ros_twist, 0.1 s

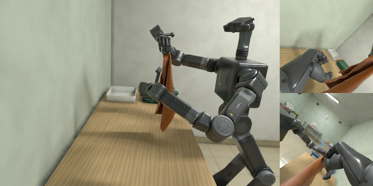R 415 -31 552, -13 48 -87, -23 83 50, 0, tips 16 48 121, 16 60 125, 4 55 124, -12 53 122, -28 55 109. L 502 106 375, -36 -90 -26, -93 37 0, 36, tips 15 -21 125, 21 -72 125, 4 -72 125, -12 -73 122, -27 -75 110. Base. Camera 535 1233 678, 2 -96 -29, -100 -4 5

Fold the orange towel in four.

right_twist: {linear: {x: 0.000, y: 0.000, z: 0.000}, angular: {x: 0.00, y: 0.00, z: 0.00}}
right_gripper: {position: 0.000}
right_thumb: {thumb_x: 0.000, thumb_y: 0.000, thumb_z: 0.000}
right_index: {index_x: 0.000, index_y: 0.000, index_z: 0.000}
right_middle: {middle_x: 0.000, middle_y: 0.000, middle_z: 0.000}
right_ring: {ring_x: 0.000, ring_y: 0.000, ring_z: 0.000}
right_little: {little_x: 0.000, little_y: 0.000, little_z: 0.000}
left_twist: {linear: {x: 0.000, y: 0.000, z: 0.000}, angular: {x: 0.00, y: 0.00, z: 0.00}}
left_gripper: {position: 0.037}
left_thumb: {thumb_x: 0.000, thumb_y: 0.000, thumb_z: 0.000}
left_index: {index_x: 0.000, index_y: 0.000, index_z: 0.000}
left_middle: {middle_x: 0.000, middle_y: 0.000, middle_z: 0.000}
left_ring: {ring_x: 0.000, ring_y: 0.000, ring_z: 0.000}
left_little: {little_x: 0.000, little_y: 0.000, little_z: 0.000}
cmd_vel: {linear: {x: 0.000, y: 0.000}, angular: {z: 0.00}}
